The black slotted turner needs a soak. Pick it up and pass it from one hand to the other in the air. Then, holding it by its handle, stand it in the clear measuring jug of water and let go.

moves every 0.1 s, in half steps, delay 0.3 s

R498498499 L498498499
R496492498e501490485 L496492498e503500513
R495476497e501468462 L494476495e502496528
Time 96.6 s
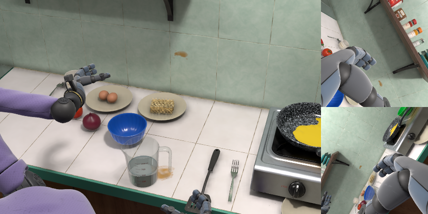C535 R505719455441487580575527560083t517489604i526592607m507592607e514790382 L446696574581488557553476419082t517511604i526408607m507408607e351693533

R494460495501500498500e498446452 L492460494501500498500e503482533
R494448495e495434453 L493448496e505470530
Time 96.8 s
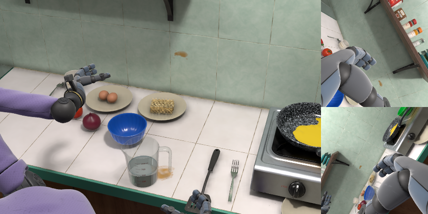C535 R505719455441487580575527560083t517489604i526592607m507592607e514790382 L446696574581489557554476419082t517511604i526408607m507408607e351693533

R496446498e495432462 L496446498e508464524
R500452500e490440470 L501452498e509462518
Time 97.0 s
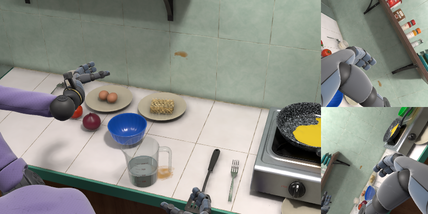C535 R505715455441487580576527560083t517489604i526592607m507592607e515786379 L445692574581488557553476419082t517511604i526408607m507408607e351693535

R500458500e489446474 L501456498e509460513
R501462498e488450476 L500460500e507460513
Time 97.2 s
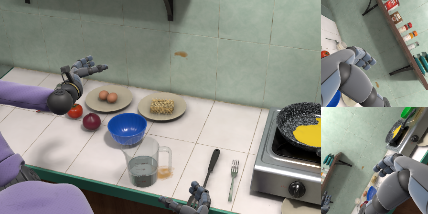C535 R504708455441488580576526560083t517489604i526592607m507592607e514775372 L445685574581488557554475419082t517511604i526408607m507408607e351688539

R501464498e486452475 L500464500e508460511
R500476500e484460474 L503476499e511462514
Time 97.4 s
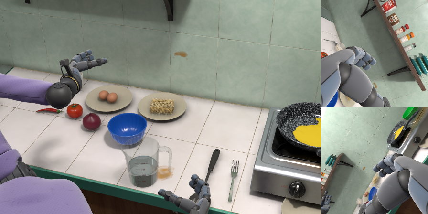C535 R504704455441488580576526560083t517489604i526592607m507592607e513772370 L445682574581488557553475419082t517511604i526408607m507408607e351686540

R502490501499500502500e490476479 L504490500e512482513
Re498492490
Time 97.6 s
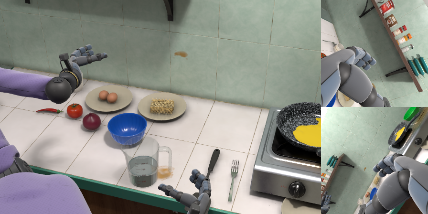C535 R504700455441488580576526560083t517489604i526592607m507592607e512766367 L445677574581488557554475419082t517511604i526408607m507408607e352682541

hold
hold
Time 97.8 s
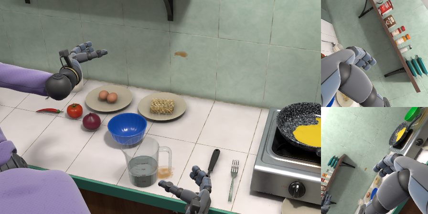C535 R505699455441488580576527560083t517489604i526592607m507592607e510760363 L446675574581488557554475419082t517511604i526408607m507408607e353677543

hold
L494500499496504496500
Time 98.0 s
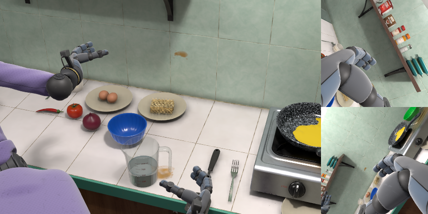C535 R505699455441487580575527560083t517489604i526592607m507592607e510760363 L446676574581488557554475419082t517511604i526408607m507408607e353677544

L492508503490508488500
L488512505485510481500
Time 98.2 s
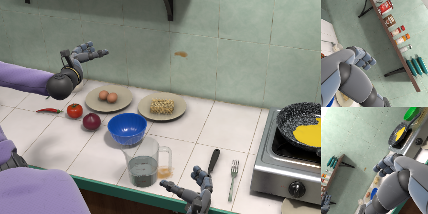C535 R505699455441487580575527560083t517489604i526592607m507592607e510760363 L446676574581488557554475419082t517511604i526408607m507408607e353677544

L487514504482514478500
L487516503481516475500
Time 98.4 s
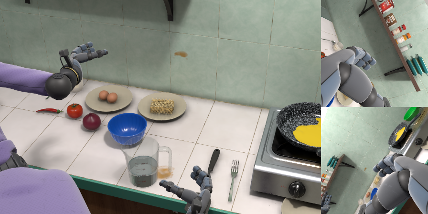C535 R505699455441488580576527560083t517489604i526592607m507592607e510760363 L445677575582487555550470419082t517511604i526408607m507408607e351680545

L489516504480514474500
L491514504477514475500
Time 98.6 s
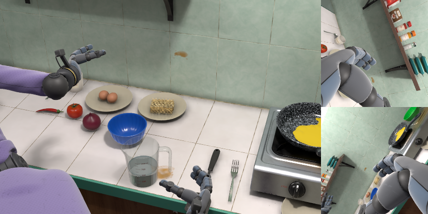C535 R505699455441488580576527560083t517489604i526592607m507592607e510760363 L444678575584483552543461419082t517511604i526408607m507408607e349686549

L492514503477514475500
L492514503477514475500
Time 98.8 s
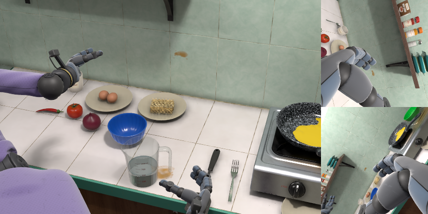C535 R505699455441488580576527560083t517489604i526592607m507592607e510760363 L443680576585480550536453419082t517511604i526408607m507408607e348690551

L494514504477514475500
L496514503474514476500e497552514
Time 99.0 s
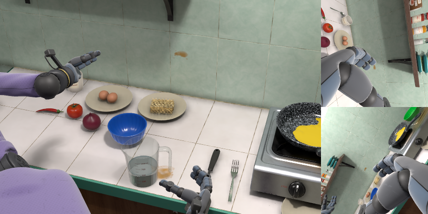C535 R505699455441488580576527560083t517489604i526592607m507592607e510760363 L443682576585476547527443422082t517511604i526408607m507408607e347698555

L496512503473514477500e479520492
L495512502473514477500
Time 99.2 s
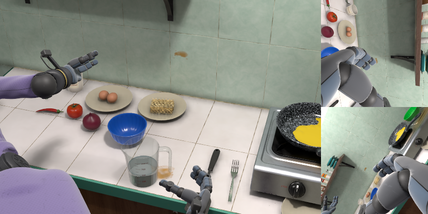C535 R505699455441488580576527560083t517489604i526592607m507592607e510760363 L442684577585472544517434427082t517511604i526408607m507408607e347706558

L496512503473514477500
L499512502474514480500
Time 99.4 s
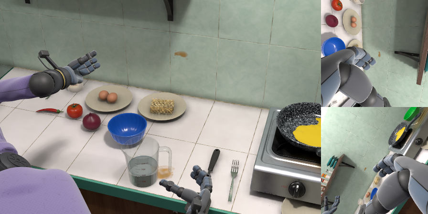C535 R505699456441488580575527560083t517489604i526592607m507592607e510760363 L443685577585469543506426433082t517511604i526408607m507408607e347713560

L500512500474514480500
L502512501472514479500
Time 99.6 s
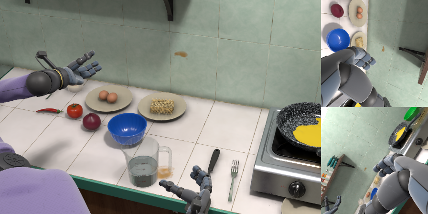C535 R505699455441488580576527560083t517489604i526592607m507592607e510760363 L442687577584465541494418443082t517511604i526408607m507408607e341714557

L502512501471514481500
L503510499471514483500
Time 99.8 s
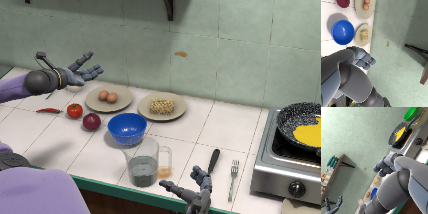C535 R505699455441488580576527560083t517489604i526592607m507592607e510760363 L443688578584463540487415450082t517511604i526408607m507408607e339714556

L503510499471516483500
L506510501471516483500
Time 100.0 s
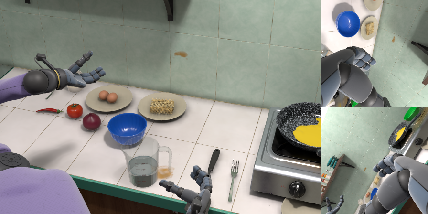C535 R505699455441488580576527560083t517489604i526592607m507592607e510760363 L443690578583461540478411460082t517511604i526408607m507408607e337715554

L506510501471514483500e491500491
L507510499470514485500
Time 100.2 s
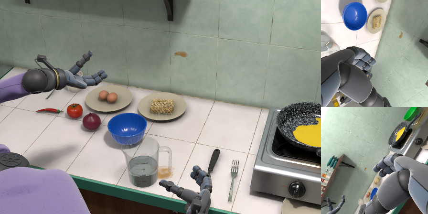C535 R505699455441488580576527560083t517489604i526592607m507592607e510760363 L444691578583460540470409472082t517511604i526408607m507408607e335716553

L508510497471516486500
L509510500471516487500
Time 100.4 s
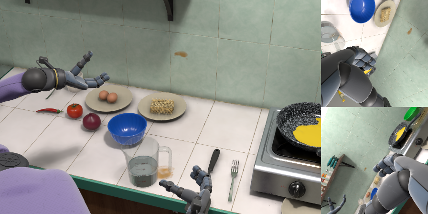C535 R505699455441488580576527560083t517489604i526592607m507592607e510760363 L445693578582459539462409484082t517511604i526408607m507408607e334716552

L509512500471516487500
L513512497468516488500
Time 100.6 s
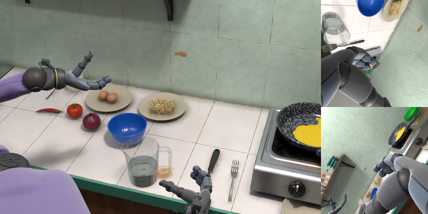C535 R505699455441488580576527560083t517489604i526592607m507592607e510760363 L446694579582459539457410497082t517511604i526408607m507408607e333716550

L514512498468516488500
L516512499469516491500
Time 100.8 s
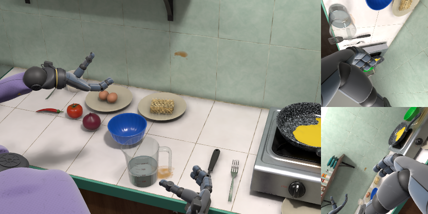C535 R505699455441488580576527560083t517489604i526592607m507592607e510760363 L447696579583460539453413510082t517511604i526408607m507408607e333717550

L516512499469516491500
L517512497468516493500
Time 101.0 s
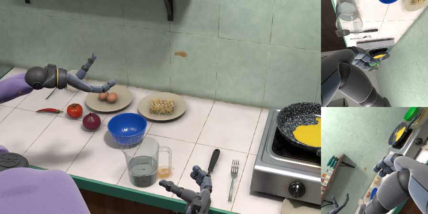C535 R505699455441488580576527560083t517489604i526592607m507592607e510760363 L448697579583461539450417524082t517511604i526408607m507408607e333719551

L519512498467518494500
L521514497469518495500
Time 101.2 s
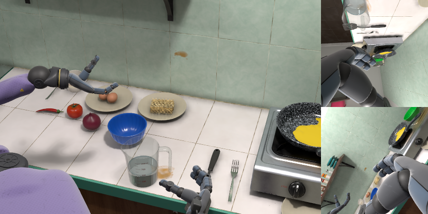C535 R505699455441488580576527560083t517489604i526592607m507592607e510760363 L450699579584463538449422537082t517511604i526408607m507408607e334721553

L521514497469516495500
L524516497467516499500
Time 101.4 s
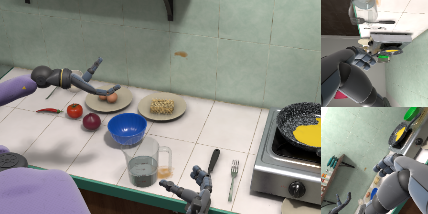C535 R505699455441488580576527560083t517489604i526592607m507592607e510760363 L453701579586465538450429550082t517511604i526408607m507408607e336722554

L526516497466516501500
L530516497466514501500
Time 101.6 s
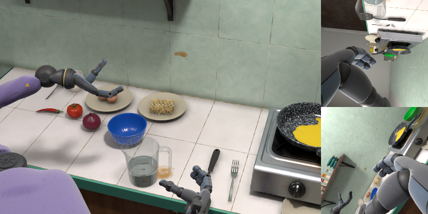C535 R505699455441488580576527560083t517489604i526592607m507592607e510760363 L455703579588468536452437561082t517511604i526408607m507408607e339724557

L531518496468514502500
L534518495467514503500
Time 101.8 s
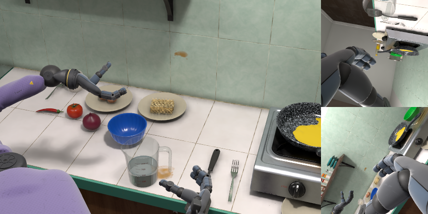C535 R505699455441488580576527560083t517489604i526592607m507592607e510760363 L458705579590473534456445572082t517511604i526408607m507408607e341725559

L536518496467512508500
L538522497466510510500
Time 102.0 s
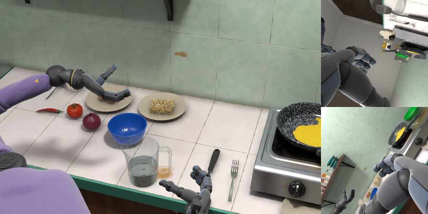C535 R505699455441488580576527560083t517489604i526592607m507592607e510760363 L462707579592478532461455580082t517511604i526408607m507408607e344726561

R499498497 L540522496466510510500
R500498500500500504500 L543522495467508512500
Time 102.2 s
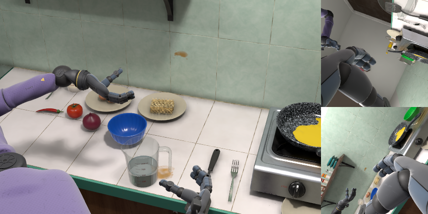C535 R505699455441488580576527560083t517489604i526592607m507592607e510760363 L467710578594485529467468589082t517511604i526408607m507408607e350726564

R502500505498500513500 L543524495468506515500t500499500
R503500508495498518500 L546526494467504517500t500494502i500505501m500502501
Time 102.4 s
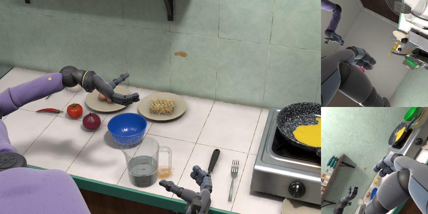C535 R505699455441488580576527560083t517489604i526592607m507592607e510760363 L472714578596493527472479594082t517511604i526408607m507408607e355727566

R504500511494498521500 L546524494469502518500t500496501i500505500m500505500
R506500514494500526500 L548524493469500518500t500492502i500508500m500505500
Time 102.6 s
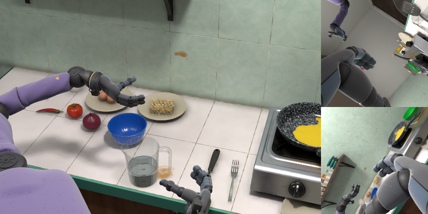C535 R505699456442486580575529560083t517489604i526592607m507592607e510760363 L476716578597499526474487596082t517511604i526408607m507408607e358727568

R505500516493500528500 L548526493469498520500t500497500i500503499
R507502517493500528500 L548528493471494521500t500495501i500502500
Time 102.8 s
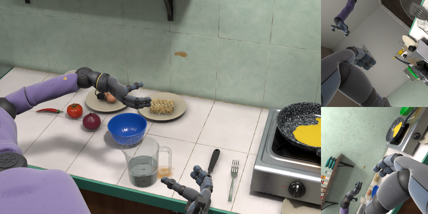C535 R506699458442483580571538559083t517489604i526592607m507592607e511760365 L482720577597511523477499597081t517507605i526411607m507411607e366728570

R507502517492500529500 L547528492471492521500t500487501i500508500m500504500e552496508
R507500517492500529500 L547528492471490521500t500497500i500503500m500502500e553494507
